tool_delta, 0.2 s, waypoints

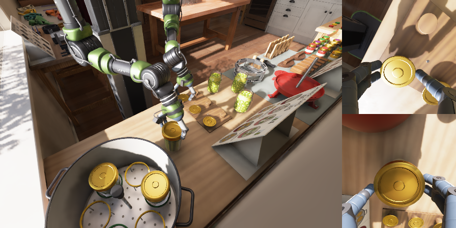R -1 513 392, 0 100 0, -74 0 67, 86, tips 0 -52 145, 12 51 147, -12 51 146. L 64 594 690, -1 100 1, 89 1 -45, 62, tips 0 39 145, 12 -40 147, -12 -41 146. Base. Camera 641, -1 73 68, 100 2 0

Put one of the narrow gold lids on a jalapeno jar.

R500500500500500500484t500505500i500497500m500497500 L506504462500500493485t500497500i500502500m500501500 B500500500
